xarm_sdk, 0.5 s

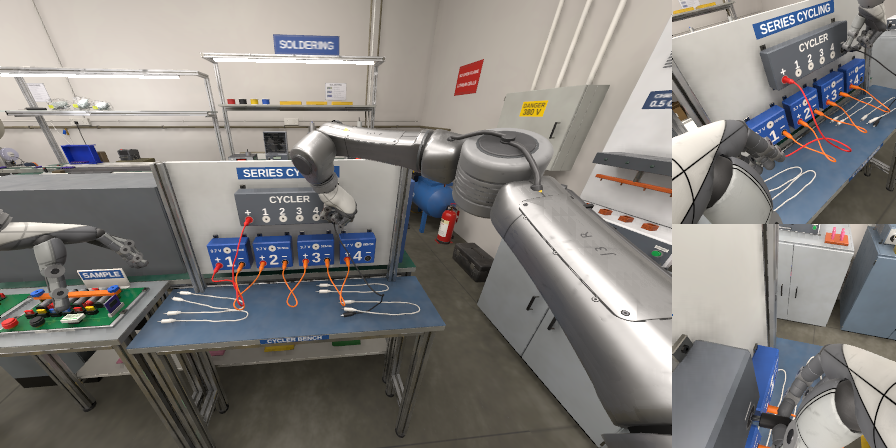R 741 -45 1055, 44 26 -86, -11 -93 -34, 0, tips 18 38 122, 20 61 123, 7 48 68, -12 46 60. L 513 401 1059, -12 -32 -94, -94 34 1, 104, tips 9 10 133, 25 -112 135, 6 -113 135, -11 -113 131. Base. Camera 147 -5 1340, 90 -7 -44, -8 -100 0
right.set_servo_cartesian([741.3, -45.1, 1055.2, -158.1, -22.7, -15.5])
right.set_gripper_position(4)
right.move_thumb(17.7, 38.2, 121.8)
right.move_index(20.3, 61.4, 123.5)
right.move_middle(7.1, 48.4, 68.3)
right.move_ring(-11.6, 46.2, 60.2)
left.set_servo_cartesian([512.9, 400.9, 1059.2, 179.6, -20.0, -109.8])
left.set_gripper_position(850)
left.move_thumb(8.8, 10.0, 133.1)
left.move_index(24.9, -112.4, 134.9)
left.move_middle(6.5, -112.6, 135.3)
left.move_ring(-11.3, -113.3, 131.3)
base.move(0.0, 0.0, 0.0)

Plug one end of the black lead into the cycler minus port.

right.set_servo_cartesian([747.2, -45.1, 1054.8, -158.0, -23.6, -16.1])
right.set_gripper_position(0)
right.move_thumb(20.2, 59.8, 111.6)
right.move_index(23.2, 40.5, 110.4)
right.move_middle(7.2, 48.4, 67.8)
right.move_ring(-11.6, 46.1, 60.3)
left.set_servo_cartesian([512.6, 400.7, 1059.4, 179.7, -20.1, -109.8])
base.move(0.1, 0.0, 0.0)
